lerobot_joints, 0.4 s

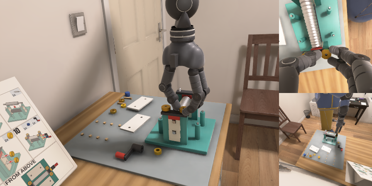R joints 112 14 -117 106 -64 15 37, 701 45 147, 0 1 -100, -81 59 0, 15, tips 0 -21 176, 15 18 178, -15 16 177. Torso joints 715. Camera 777 612 429, 7 -92 -38, -100 -4 -8
{"j1.pos": 112.5, "j2.pos": 14.1, "j3.pos": -116.8, "j4.pos": 106.3, "j5.pos": -63.6, "j6.pos": 14.8, "j7.pos": 37.0, "grip.pos": 10, "thumb_x.pos": 0.0, "thumb_y.pos": -20.6, "thumb_z.pos": 176.4, "index_x.pos": 15.2, "index_y.pos": 17.7, "index_z.pos": 178.0, "middle_x.pos": -15.2, "middle_y.pos": 16.1, "middle_z.pos": 177.3, "t1.pos": 714.7}

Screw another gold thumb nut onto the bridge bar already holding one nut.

{"j1.pos": 110.7, "j2.pos": 14.8, "j3.pos": -114.3, "j4.pos": 106.1, "j5.pos": -66.5, "j6.pos": 14.0, "j7.pos": 78.8, "grip.pos": 0, "thumb_x.pos": 0.0, "thumb_y.pos": -8.1, "thumb_z.pos": 171.7, "index_x.pos": 15.2, "index_y.pos": 9.0, "index_z.pos": 175.1, "middle_x.pos": -15.2, "middle_y.pos": 8.9, "middle_z.pos": 174.8, "t1.pos": 714.2}
